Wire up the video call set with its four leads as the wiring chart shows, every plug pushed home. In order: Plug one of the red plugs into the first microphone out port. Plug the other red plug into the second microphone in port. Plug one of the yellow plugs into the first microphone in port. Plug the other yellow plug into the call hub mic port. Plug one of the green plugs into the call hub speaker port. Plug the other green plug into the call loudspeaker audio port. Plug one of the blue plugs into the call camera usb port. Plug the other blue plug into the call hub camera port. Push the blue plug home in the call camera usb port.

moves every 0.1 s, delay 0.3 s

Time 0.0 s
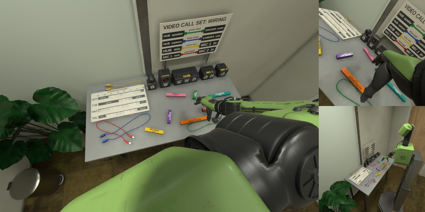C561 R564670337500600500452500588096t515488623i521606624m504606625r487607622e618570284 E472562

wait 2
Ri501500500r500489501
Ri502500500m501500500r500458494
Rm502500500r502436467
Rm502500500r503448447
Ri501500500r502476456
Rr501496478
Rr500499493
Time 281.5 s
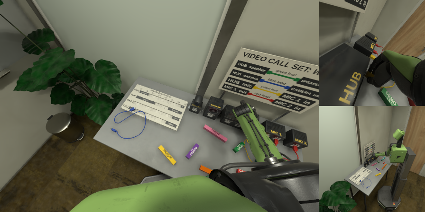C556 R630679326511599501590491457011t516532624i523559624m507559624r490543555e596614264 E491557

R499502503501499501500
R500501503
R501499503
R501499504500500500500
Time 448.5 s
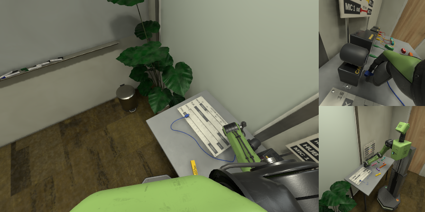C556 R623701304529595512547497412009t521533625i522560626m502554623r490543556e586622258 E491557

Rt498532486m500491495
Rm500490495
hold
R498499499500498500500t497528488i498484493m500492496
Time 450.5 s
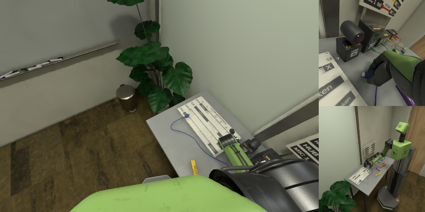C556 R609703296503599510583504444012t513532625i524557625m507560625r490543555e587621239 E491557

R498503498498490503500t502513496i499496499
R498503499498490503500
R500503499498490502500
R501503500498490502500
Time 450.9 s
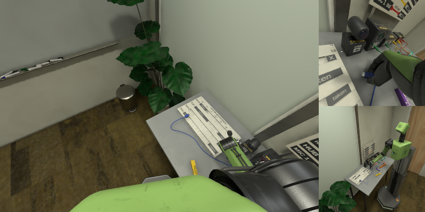C556 R607704295497600507590506457012t514531625i524558625m507560625r490543555e588621237 E491557

R501504501498490502500
R500503501499492502500
R500503500
hold
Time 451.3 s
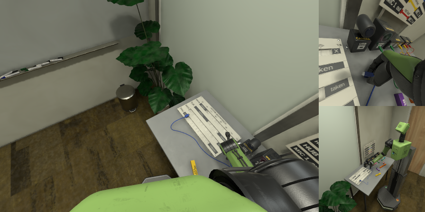C556 R607705295493600503595508469013t515532625i524558626m507560625r490543555e589620236 E491557

R500501500
hold
hold
hold
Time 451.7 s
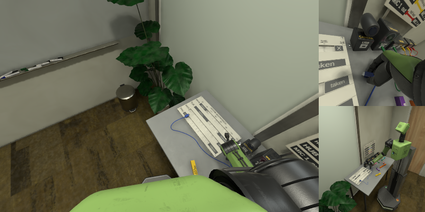C556 R607707295492600503596509474013t515532625i524558626m507560625r490543555e589620235 E491557

Rt500506498i500497499m499497498
Rt499500500i500499500m500499500
Rt500499500i500502500m500502500
Rt500498500i500503500m501503500
Rt500497500i500505500m500504500
Rt500493500i500509500m500508500r500499503
Ri500509500r500498506
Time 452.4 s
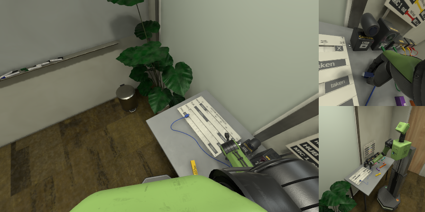C556 R607707295492600503596509474016t514530625i524560626m507562625r490543555e589620235 E491557

Rr500497507
Rt501499499r500498506
Rr500500505
hold
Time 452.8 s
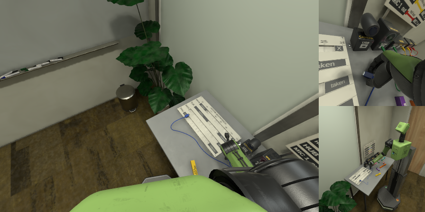C556 R607707295492600503596509474030t514524625i524569626m507569625r490541559e589620235 E491557

Rr500500502
hold
hold
R501502501495503499500
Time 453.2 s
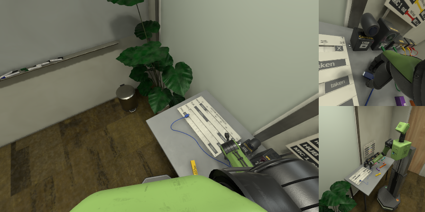C556 R607707295492600503596509474032t515523624i524570626m507570625r490541565e589620235 E491557

R502503503491507498500
R501502505489508498500
R500501504489508499500
R498500504490508500500
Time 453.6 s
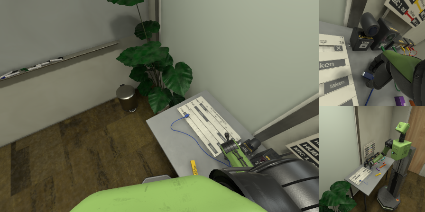C556 R608707295492600500596508472032t515523624i524570626m507570625r490540566e588621237 E491557

R496499503491507500500
R496499502494504500500
hold
R500499500500500500500
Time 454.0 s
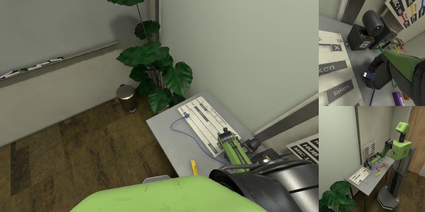C556 R608707296493598484591500459032t515523624i524570626m507570625r490540566e583624250 E491557

hold
hold
hold
R500500500t500503500i500497500m500497500
